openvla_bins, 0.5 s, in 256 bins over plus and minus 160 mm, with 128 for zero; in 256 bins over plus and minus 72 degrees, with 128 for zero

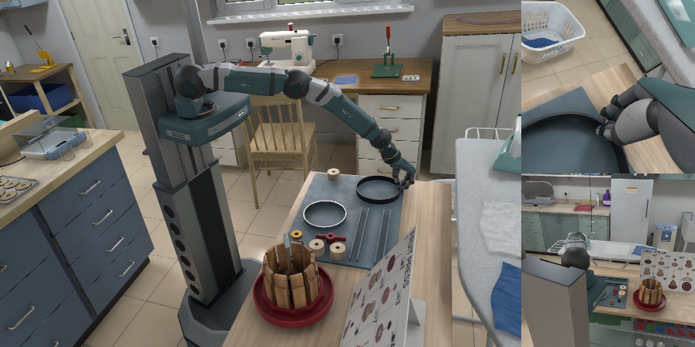R 526 48 1487, -2 85 53, 100 3 -2, 0, tips 15 42 124, 23 54 125, 6 54 125. Base. Camera 1699, -14 -84 -53

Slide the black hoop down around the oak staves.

125 104 112 129 120 140 0 128 128 128 128 127 128 128 127 128 128 128 128
